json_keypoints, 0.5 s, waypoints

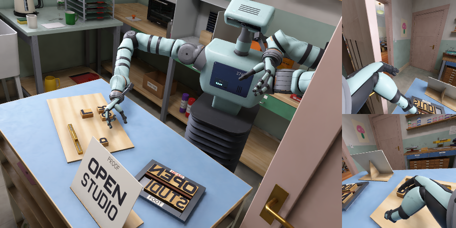R 508 -329 77, 31 74 -59, 93 -38 0, 39, tips 13 4 104, 12 75 106, 5 37 62. L 458 119 413, 52 -51 -69, -76 -64 -10, 81, tips 13 10 103, 18 -89 104, 3 -89 105. Base. Camera 1283 205 771, -78 -31 -55, -45 88 15
{"right": {"points": [471.0, -418.3, 147.6, 480.9, -317.7, 76.5, 535.3, -340.1, 76.8], "thumb": [12.5, 4.3, 104.5], "index": [12.4, 74.6, 105.5], "middle": [5.5, 36.9, 61.9]}, "left": {"points": [396.0, 180.8, 495.2, 419.4, 87.4, 407.7, 496.3, 151.5, 417.7], "thumb": [12.6, 10.3, 103.3], "index": [17.8, -89.0, 104.3], "middle": [3.4, -89.5, 105.3]}, "base": [0.0, 0.0, 0.000]}

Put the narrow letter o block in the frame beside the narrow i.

{"right": {"points": [361.2, -554.6, 132.7, 389.5, -457.7, 61.5, 439.0, -490.3, 61.4], "thumb": [12.6, 4.2, 104.5], "index": [12.2, 75.2, 105.2], "middle": [5.5, 36.5, 61.4]}, "left": {"points": [396.1, 180.7, 495.1, 419.6, 87.2, 407.7, 496.4, 151.4, 417.6]}, "base": [0.0, 0.1, 0.000]}
